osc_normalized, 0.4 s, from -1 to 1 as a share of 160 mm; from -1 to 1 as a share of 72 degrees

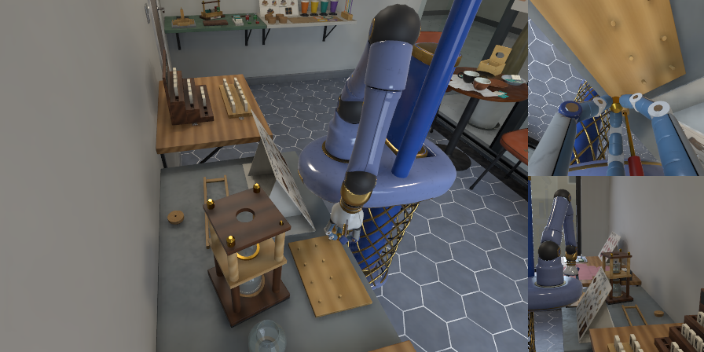R 167 263 96, -3 -12 -99, 51 -86 9, 12, tips 0 -14 146, 13 7 146, -12 7 146. Base. Camera 522 784 815, -17 -75 -64, -98 20 2

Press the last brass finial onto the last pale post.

[0.312, 0.151, 0.527, 0.004, 0.000, 0.016, 1.00, 0.000, 0.000, 0.000, 0.000, 0.000, 0.000, 0.000, 0.000, 0.000, 0.000, 0.000, 0.000]
